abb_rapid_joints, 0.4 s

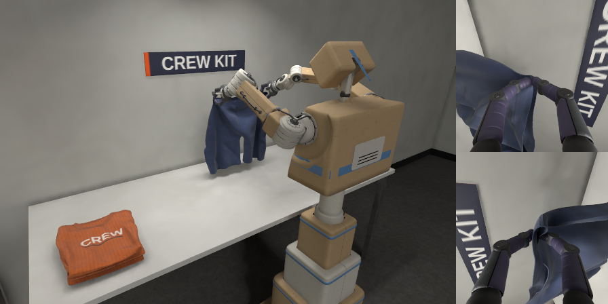R joints 115 11 -109 61 -47 -23 -42, 719 -168 1310, 91 -1 -40, -40 0 -91, 0, tips 0 0 144, 0 16 144. L joints 119 7 -120 60 -43 -17 -34, 719 161 1311, 91 0 -41, 41 -1 91, 0, tips 0 6 146, 0 -9 145. Torso joints 612. Base. Camera -647 979 1633, 77 -51 -37, -55 -83 1
T_ROB_R: MoveAbsJ [115.0,10.9,-109.1,60.7,-46.6,-23.4,-42.3], vmax, fine, tool0;
T_ROB_R: g_MoveTo 0.0;
T_ROB_R: Set_thumb [0.0,-0.2,144.4];
T_ROB_R: Set_index [0.0,15.6,144.4];
T_ROB_L: MoveAbsJ [119.3,7.3,-119.8,60.5,-43.1,-17.1,-34.3], vmax, fine, tool0;
T_ROB_L: g_MoveTo 0.0;
T_ROB_L: Set_thumb [0.0,6.1,146.0];
T_ROB_L: Set_index [0.0,-9.2,144.9];
Set_torso [611.8];
Set_base [0.0,0.0,0.0];

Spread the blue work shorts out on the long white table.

T_ROB_R: MoveAbsJ [113.8,12.4,-108.7,64.6,-48.1,-24.7,-40.3], vmax, fine, tool0;
T_ROB_R: Set_thumb [0.0,23.3,128.4];
T_ROB_R: Set_index [0.0,-19.1,124.5];
T_ROB_L: MoveAbsJ [118.2,9.0,-119.3,65.1,-44.0,-19.4,-32.3], vmax, fine, tool0;
T_ROB_L: Set_thumb [0.0,-21.8,127.7];
T_ROB_L: Set_index [0.0,27.9,120.4];
Set_base [0.1,0.0,0.0];
